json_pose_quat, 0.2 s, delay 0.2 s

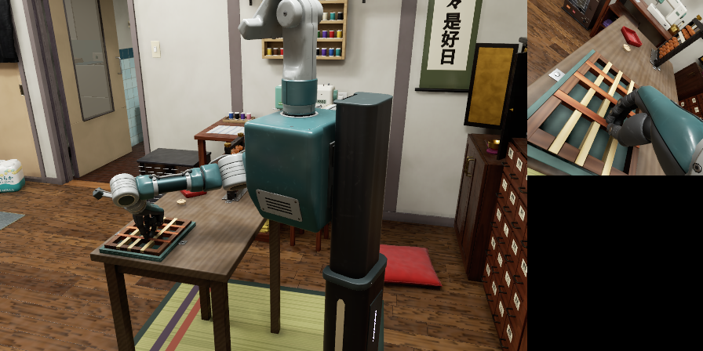R 587 14 796, 0 0 -100, 33 -95 0, 0, tips 16 43 123, 23 54 125, 6 56 124, -10 41 59, -21 39 53. Base. Camera -408 782 1440, 54 -76 -35, -82 -57 -2
{"arm": {"position": [0.587, 0.014, 0.796], "rotation": [0.001, 0.986, 0.166, -0.003], "gripper": 0.000, "thumb": [0.016, 0.043, 0.123], "index": [0.023, 0.054, 0.125], "middle": [0.006, 0.056, 0.124], "ring": [-0.010, 0.041, 0.059], "little": [-0.021, 0.039, 0.053]}, "base": [0.000, 0.000, 0.000]}

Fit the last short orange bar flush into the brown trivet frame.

{"arm": {"position": [0.575, 0.010, 0.851], "rotation": [0.001, 0.986, 0.166, -0.002], "gripper": 0.054, "thumb": [0.015, 0.010, 0.124], "index": [0.024, 0.083, 0.125], "middle": [0.006, 0.084, 0.126], "ring": [-0.010, 0.040, 0.064], "little": [-0.021, 0.039, 0.059]}}
